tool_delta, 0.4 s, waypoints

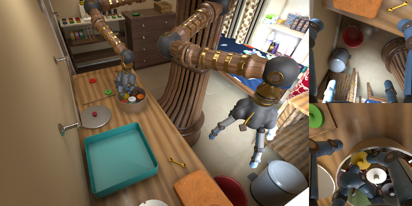R -193 732 904, -15 99 3, 82 14 -55, 19, tips 0 -64 179, 25 7 179, 0 -26 113, -19 2 180. L 336 515 384, 0 100 0, -100 0 0, 195, tips 0 110 179, 110 0 179, 0 -110 179, -110 0 179. Base. Camera 798, 1 67 74, 100 -1 0

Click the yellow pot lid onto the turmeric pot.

R500499502500500500501t500500500i490485500m500500500r499500500 L500500500
